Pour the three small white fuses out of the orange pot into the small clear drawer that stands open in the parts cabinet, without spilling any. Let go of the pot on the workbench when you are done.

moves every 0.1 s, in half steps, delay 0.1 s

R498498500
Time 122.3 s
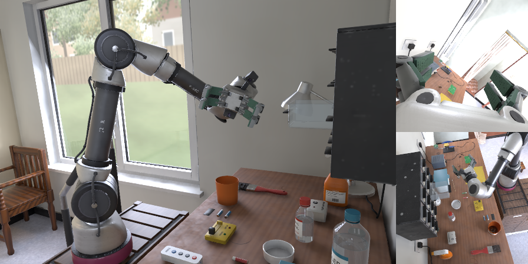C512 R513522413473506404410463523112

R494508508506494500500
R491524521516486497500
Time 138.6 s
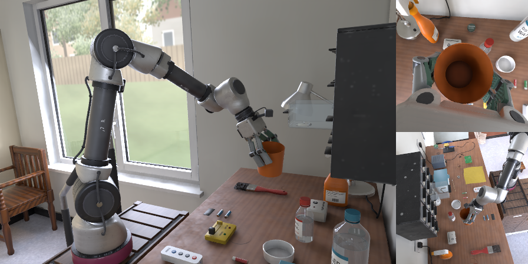C512 R553578476548585481444513419087

R503604512484494501500
R500596508490496501500
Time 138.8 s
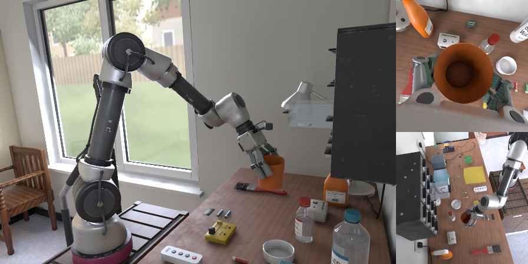C512 R554590478548584474445506417087

R500584506492496500500
R500568502496496500500
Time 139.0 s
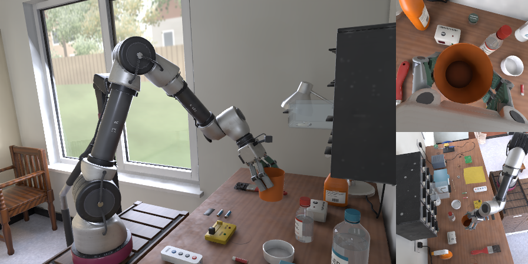C512 R554600479548583472446503416087

R498552500498498500500
R498538498498498500500
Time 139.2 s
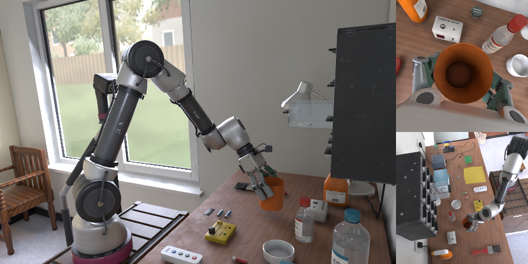C512 R554607479549582471448501415087

R498530498
R498520498
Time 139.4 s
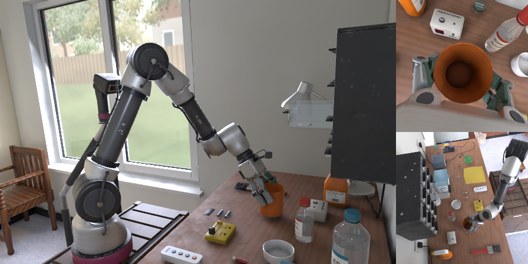C512 R554612479549582471448500414087

R498512498
R498504498
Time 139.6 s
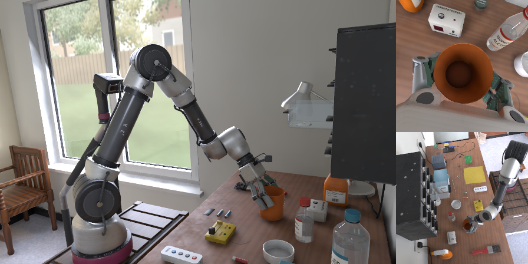C512 R554614479549582471448500414087

R498500500
hold
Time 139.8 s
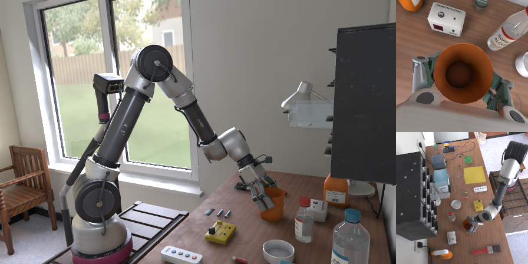C512 R554614479549582471448501414087

hold
R498496500
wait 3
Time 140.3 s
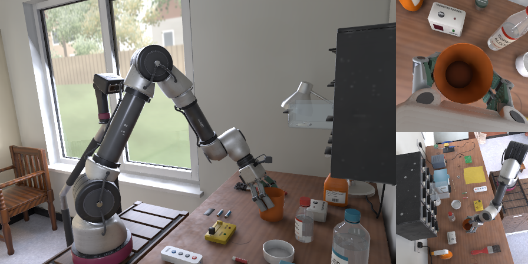C512 R554614479549582471448500414087

R498498498500500500525
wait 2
R498496500
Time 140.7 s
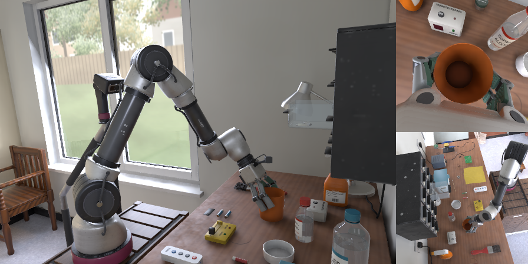C512 R554614479549582471448500414096

hold
hold
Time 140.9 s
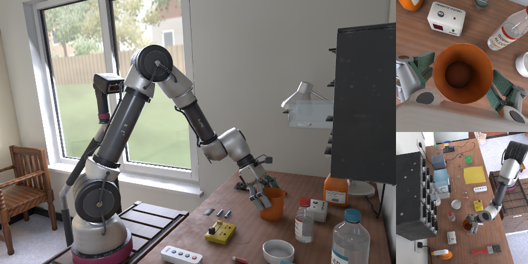C512 R554614479549582471448500414112

R494492502
R488480505
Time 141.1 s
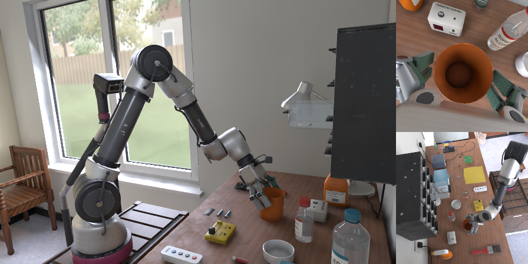C512 R554614479549582471448500414112

R479462511
R469442518
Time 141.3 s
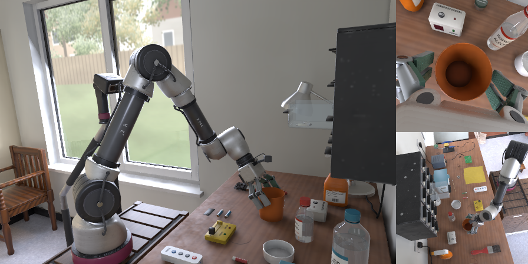C512 R553612480549582471448500414112

R463428520
R461426520
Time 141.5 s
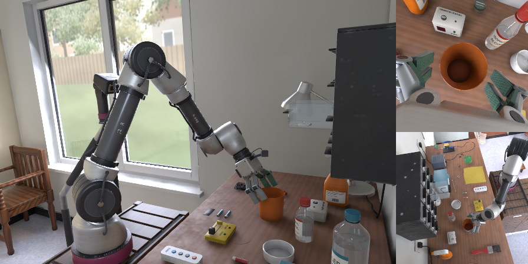C512 R549605482549582471449501414112

R465432520
R471444516
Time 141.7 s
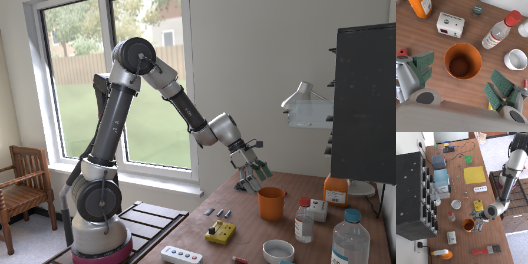C512 R545597484549582471449501414112

R481462511
R490482505
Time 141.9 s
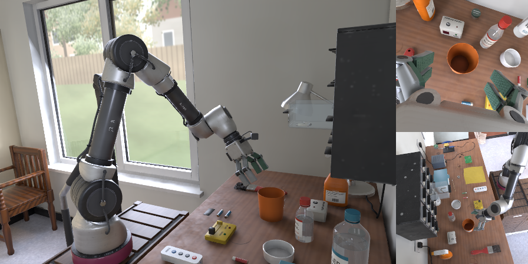C512 R543592486549582471449501414112

R496494502
hold
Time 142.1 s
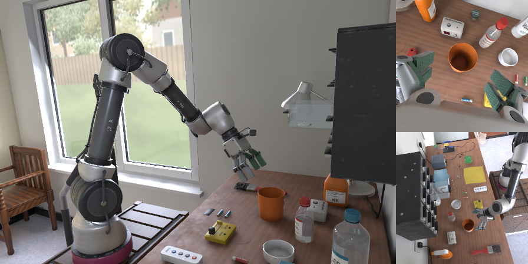C512 R542591486549582471448500414112

R498496500
hold
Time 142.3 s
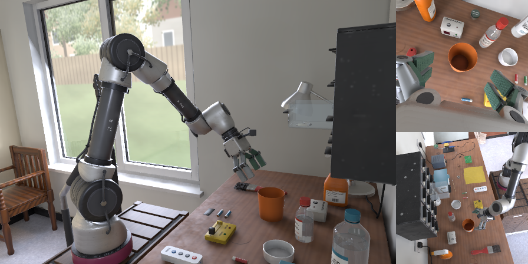C512 R542591486549582471448500414112

hold
R498496498
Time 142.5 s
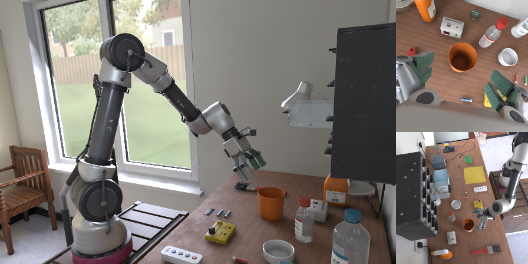C512 R542591486549582471448500414112

hold
R498496498
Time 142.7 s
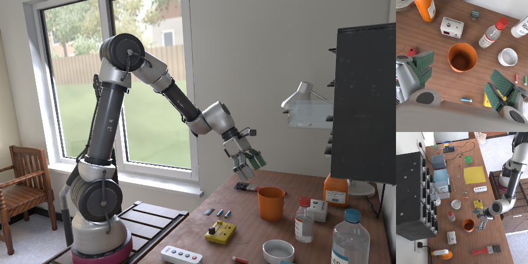C512 R542591486549582471448500414112

hold
hold
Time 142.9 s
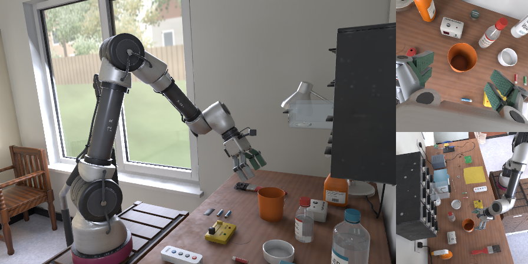C512 R542591486549582471448500414112

done
